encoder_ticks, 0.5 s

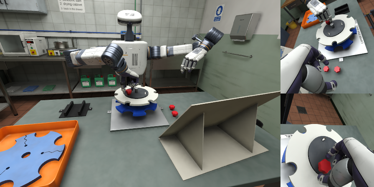R joints 92 22 -82 69 126 -94 -81, 537 -46 141, -1 1 -100, -68 73 1, 26, tips 15 19 124, 15 76 126, 6 43 74, -10 40 66, -21 39 59. L joints 114 68 -96 93 131 -83 -37, 484 301 226, -16 -6 -99, -36 93 0, 26, tips 15 -18 124, 15 -75 126, 7 -43 74, -10 -40 66, -21 -40 59. Torso joints 619. Base. Camera 1157 -86 420, -89 15 -44, 15 99 3
3100,2296,1117,2835,3487,973,1131,26,15,19,124,15,76,126,6,43,74,-10,40,66,-21,39,59,3341,2818,960,3100,3535,1103,1627,26,15,-18,124,15,-75,126,7,-43,74,-10,-40,66,-21,-40,59,619,0,0,2048

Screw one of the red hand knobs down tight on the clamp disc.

3100,2291,1116,2830,3484,974,1130,26,14,18,124,15,75,126,6,43,74,-10,40,65,-21,40,59,3340,2818,960,3100,3535,1103,1626,26,15,-18,124,15,-76,126,7,-43,74,-10,-41,66,-22,-39,59,619,0,0,2048
